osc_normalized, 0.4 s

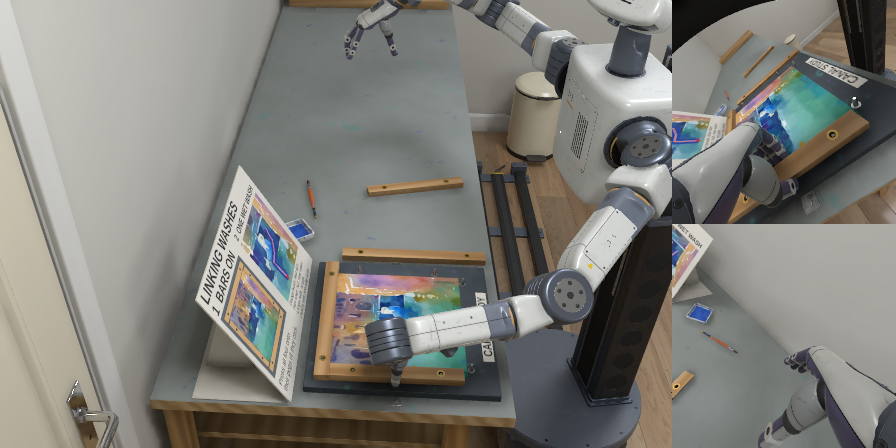R 519 -422 1140, 0 0 -100, 100 0 0, 96, tips 15 -12 123, 21 106 124, 4 106 125, -13 107 122, -28 104 102. L 584 400 856, -1 -1 -100, 21 98 -1, 27, tips 15 -24 125, 17 -66 126, 3 -65 126, -13 -65 122, -28 -59 109. Base. Camera 788 1311 1934, -8 -79 -61, -99 10 -1

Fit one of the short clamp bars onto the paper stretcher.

[0.000, 0.000, 0.000, 0.000, 0.000, 0.000, -1.00, 0.000, 0.000, 0.000, 0.000, 0.000, 0.000, 0.000, 0.000, 0.000, 0.000, 0.000, 0.000, 0.000, 0.000, 0.000, -0.001, -0.002, 0.001, 0.000, 0.000, 0.000, 0.09, -0.001, 0.047, 0.001, 0.016, -0.054, 0.001, 0.004, -0.062, -0.002, 0.000, -0.052, 0.000, 0.000, -0.097, 0.000, 0.000, 0.000, 0.000]
